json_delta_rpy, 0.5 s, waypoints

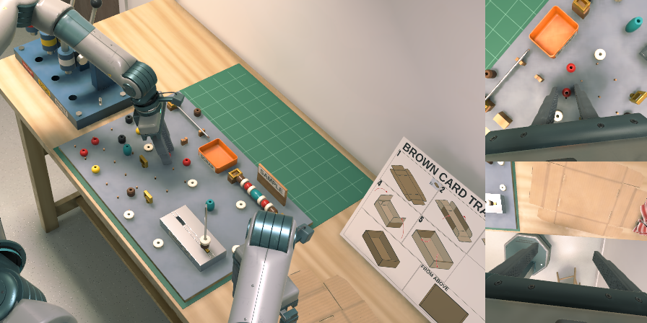R 464 -439 272, 0 0 -100, 0 -100 0, 128. L 628 210 30, 20 -15 -97, -58 -82 0, 37. Base. Camera -8 -986 1480, 40 54 -74, 84 -54 5

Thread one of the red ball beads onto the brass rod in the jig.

{"right": {"position": {"x": -0.6, "y": -0.2, "z": 0.3}, "rotation": {"roll": 0.0, "pitch": -0.1, "yaw": 0.0}}, "left": {"position": {"x": -0.1, "y": 0.6, "z": -0.6}, "rotation": {"roll": -0.1, "pitch": -0.5, "yaw": 0.0}, "grip": 0.00}, "base": {"forward": 0.1, "left": -0.1, "turn_left": 0.0}}
